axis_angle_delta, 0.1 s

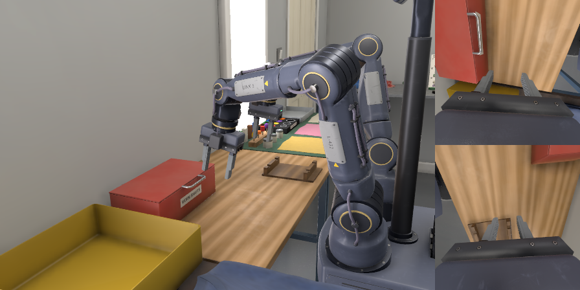R 449 -180 182, 14 0 -99, 99 1 14, 40. L 436 191 183, 21 0 -98, -98 0 -21, 61. Camera -61 1112 560, 45 -85 -28, -89 -46 -4

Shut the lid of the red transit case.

done
